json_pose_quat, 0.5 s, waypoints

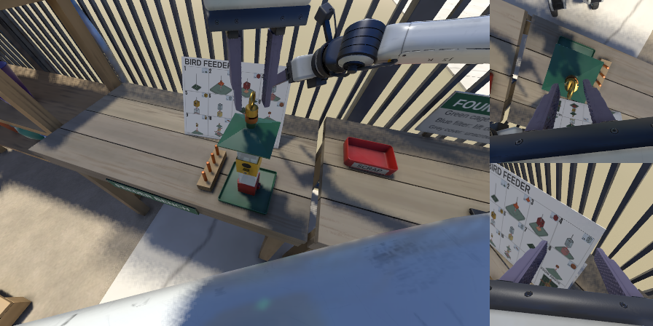R 636 -257 262, 78 11 -62, 14 -99 0, 88. L 422 -90 350, 1 0 -100, 1 100 0, 44. Base. Head -12 54. Camera 142 -15 541, 58 -12 -81, -21 -98 0
{"right": {"position": [0.636, -0.257, 0.262], "rotation": [0.033, -0.897, -0.063, -0.436], "gripper": 0.088}, "left": {"position": [0.422, -0.090, 0.350], "rotation": [0.003, 0.006, 1.000, 0.000], "gripper": 0.044}, "base": [0.000, 0.000, 0.000], "head": [-0.213, 0.937]}

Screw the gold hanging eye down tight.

{"left": {"position": [0.423, -0.090, 0.351], "rotation": [0.003, -0.494, 0.870, -0.001]}, "base": [0.000, 0.000, 0.001], "head": [-0.216, 0.935]}
